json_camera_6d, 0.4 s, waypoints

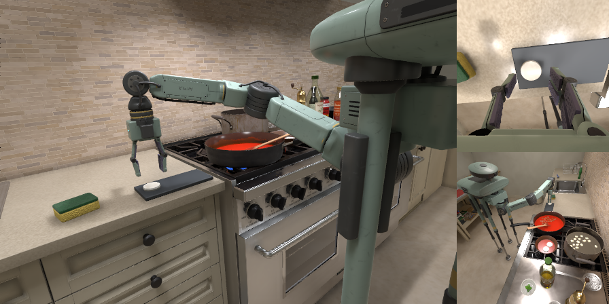R -235 48 757, 6 96 28, 86 -19 48, 62. Base. Camera 1224, -6 -96 -27
{"arm": {"position": [-0.235, 0.048, 0.757], "rotation": [-0.509, -0.207, 0.835, 0.858, -0.194, 0.475], "gripper": 0.062}, "base": [0.000, 0.000, 0.000]}

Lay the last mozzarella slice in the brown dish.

{"arm": {"position": [-0.237, 0.084, 0.766], "rotation": [-0.510, -0.206, 0.835, 0.858, -0.194, 0.475], "gripper": 0.062}, "base": [0.000, 0.000, 0.000]}
